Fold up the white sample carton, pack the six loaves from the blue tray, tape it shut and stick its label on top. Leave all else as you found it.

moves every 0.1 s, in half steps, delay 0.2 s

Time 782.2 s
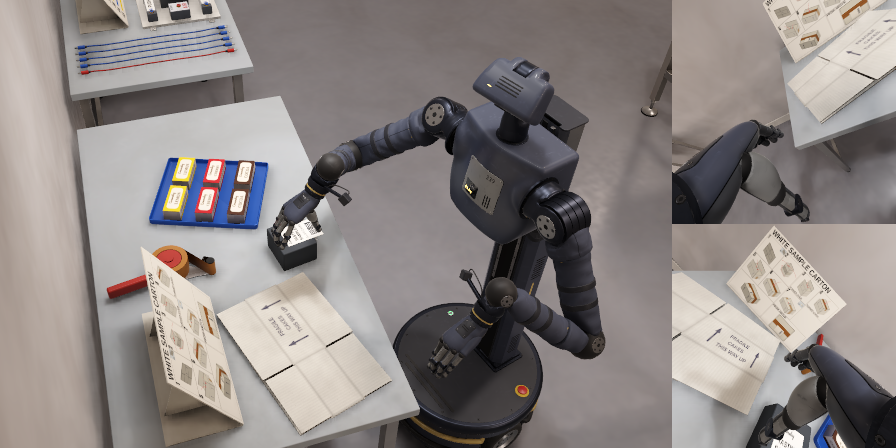C544 R481858602500600500415500447096t515488623i521606624m504606625r487607622l472604602e517853681 L576873516500600500585500553096t515512623i521394624m504394625r487393622l472396602e662872527

hold
Lt507496501i500497499m500499500
Lt537473501i501491496m500491499r500496499
Lt558443487i503475486m500478495r499487495l497496497
Lt551418467i505469479m500461483r497472485l494491493
Lt512411453i505470475m500464479r495469480l490484486
Lt487436462l491484485
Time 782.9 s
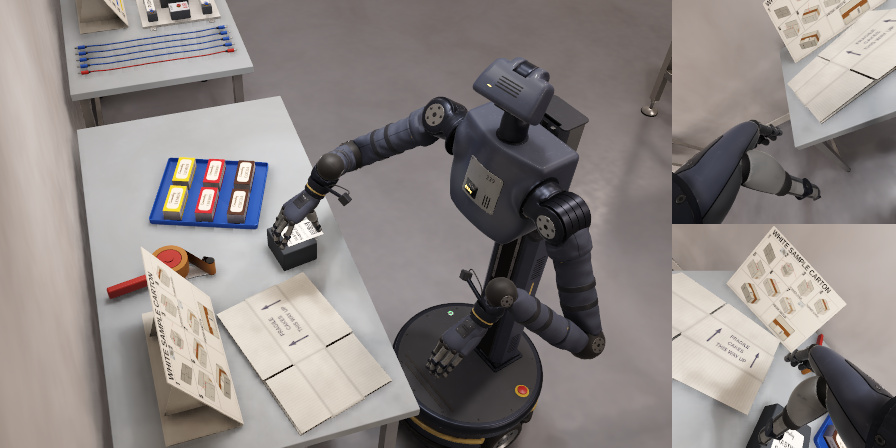C544 R481858602500600500415500447096t515488623i521606624m504606625r487607622l472604602e517853681 L576873516500600500585500553095t537500625i522390622m504389625r487391621l472396602e662872527

Li501494493m500491491r498488489l493487486
Li500497496m501496496l497494493
Lt492496499l498496495
Rt507504501i500503499m500501500 Ll499498497
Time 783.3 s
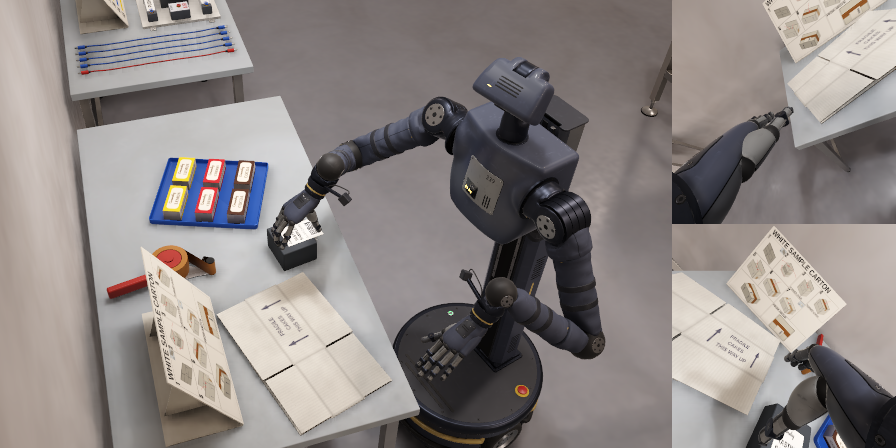C544 R481858602500600500415500447096t515488623i521606624m504606625r487607622l472604602e517853681 L576873516500600500585500553032t564401577i526359600m504349604r483358600l462380590e662872527

Rt537527501i501509496m500509499r500504499 Lt496498500
Rt558557487i503525486m500522495r499513495l497504497 Lt499499499l499498497
Rt552582467i505531479m500539482r497528485l494509493
Rt512589453i505530475m500536479r495531480l490516486
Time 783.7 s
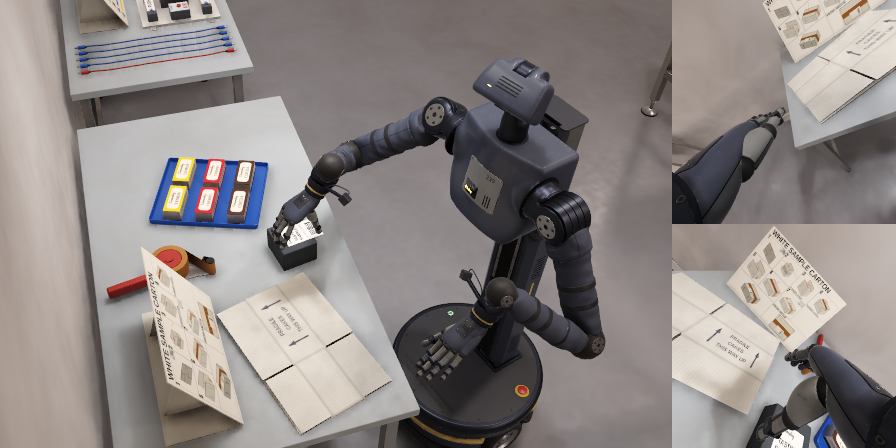C544 R481858602500600500415500447096t519490624i521607624m504607625r487607622l472604602e517853681 L576873516500600500585500553029t556397576i526359601m505346602r483355598l460379587e662872527

Rt487564463l491516485
Ri501506493m501510491r498511489l493513486
Rt486511495i500503496r499505495l497506493
Rt492505498r500503497l498504495
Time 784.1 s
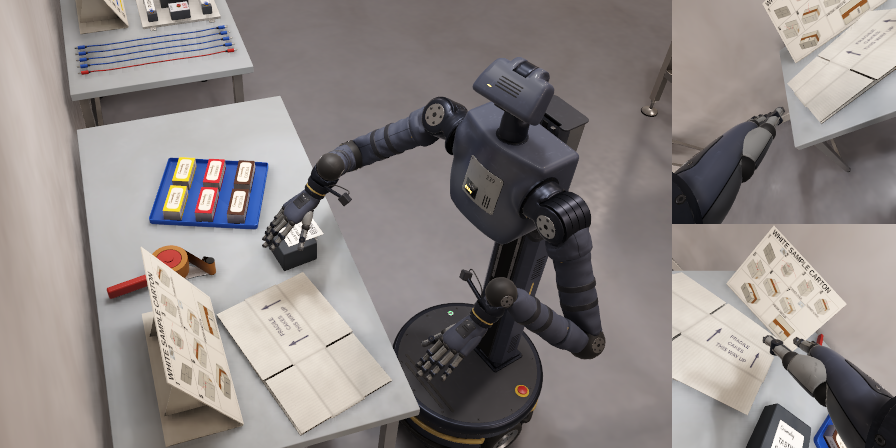C544 R481858602500600500415500447039t571591581i526640601m504650605r483640603l464616593e517853681 L576873516500600500585500553028t555396575i526359601m505346602r483355598l460379588e662872527

R500496500l499502497 L500496500
R500488500t497502499e500488500 L500488500e500488500
R500476500t499501499l499502497e500474500 L500476500e503474501
R500464500e501462502 L500464500e501462502
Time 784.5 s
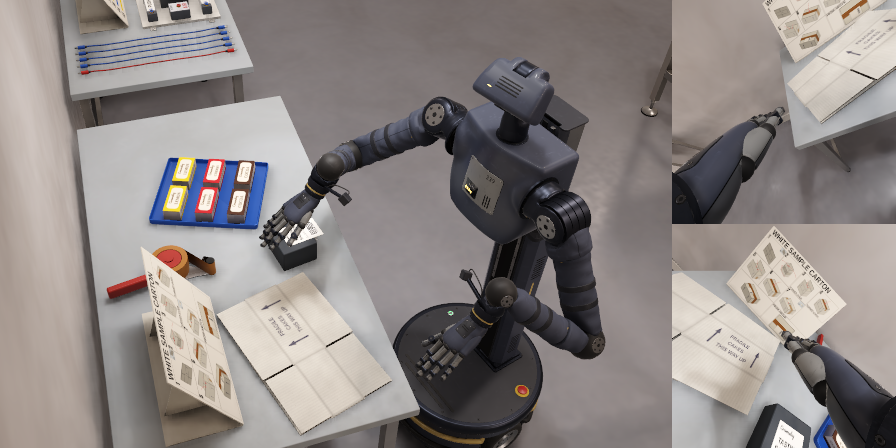C544 R481858602500600500415500447029t557603575i526641601m505654602r482645598l461621587e517853681 L576873516500600500585500553028t555396575i526359601m505346602r483355598l460379588e662872527

R501454502e499456498 L500454500e497458497
R500446500e497454497 L500446500e494456494
R500448500e497454497 L500448500e494456496
R500454500e499456498 L500454500e499456498
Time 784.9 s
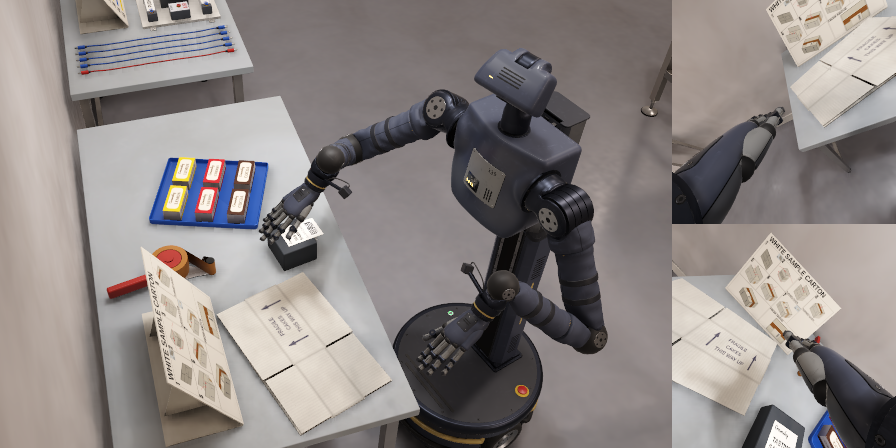C544 R481851602500600500415500447028t556604574i526641601m505654602r482645598l460621588e517845681 L576866516500600500585500553028t555396575i526359601m505346602r483355598l460379588e661865527

R500458500e500458500 L500458500e503458501
R502458499e500458500 L500458500e501458502
R500458500e500456500 L500458500e500458500
R500458500e500458500 L500458500e500458500
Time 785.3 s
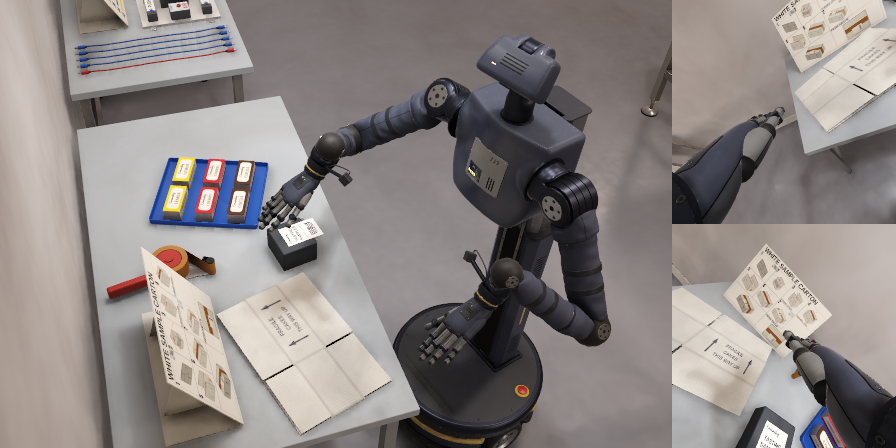C544 R481841602500600500415500447028t556604574i526641601m505654602r482645598l460621588e516836680 L576856516500600500585500553028t555396575i526359601m505346602r483355598l460379588e661855526

R500458500e500458500 L500458500e500458500
R500458500e500458500 L500458500e500458500
R500460500e501458502 L500458500e503458501
R500456500e500458500 L502456499e500456500
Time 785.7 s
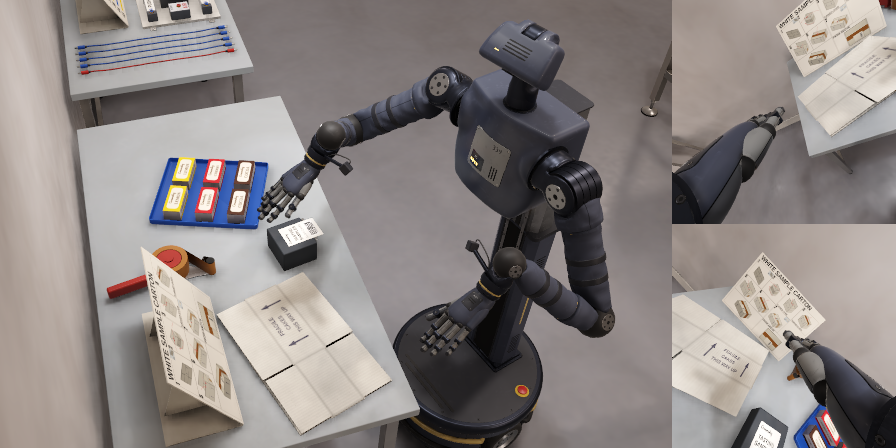C544 R481832602500600500415500447028t556604574i526641601m505654602r482645598l460621588e516827680 L576847516500600500585500553028t555396575i526359601m505346602r483355598l460379588e661846526

R501458502e500458500 L502458499e503458501
R500458500e500458500 L500460500e500458500
R500462500e501460502 L500462500e503458501
R500468500e503462503 L500468500e506460506
